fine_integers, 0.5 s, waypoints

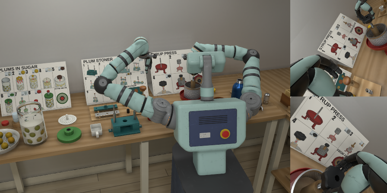R 562 -50 239, 0 0 -100, 98 -20 0, 46, tips 14 9 104, 19 68 106, 3 68 105. L 459 248 311, 1 0 -100, -93 37 -1, 42, tips 13 -11 105, 18 -67 105, 3 -66 105. Base. Camera -1123 440 1011, 87 -10 -48, -11 -99 0
56201,-5014,23948,24355,19823,-71,4609,1350,918,10435,1868,6792,10558,284,6782,10530,45899,24845,31113,-17631,25927,-90,4247,1277,-1147,10461,1780,-6667,10526,298,-6643,10497,0,0,0

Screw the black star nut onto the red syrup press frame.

56084,-5108,21238,24350,19821,-76,3132,1531,3091,10047,1708,5272,10322,319,6090,10412,45879,24836,31124,-17630,25925,-96,4262,1285,-1152,10462,1773,-6705,10523,302,-6645,10493,1,-6,0
